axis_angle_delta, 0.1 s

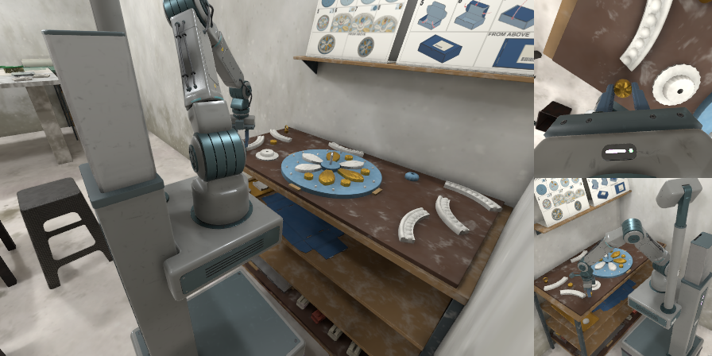R 359 355 56, 0 0 -100, 73 -68 0, 31. Base. Camera -199 -502 458, 55 68 -49, 78 -62 2

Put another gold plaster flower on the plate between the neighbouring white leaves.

position: 2.2 -4.9 1.0; rotation: -0.10 0.13 -0.99 0.5; gripper: 2.1
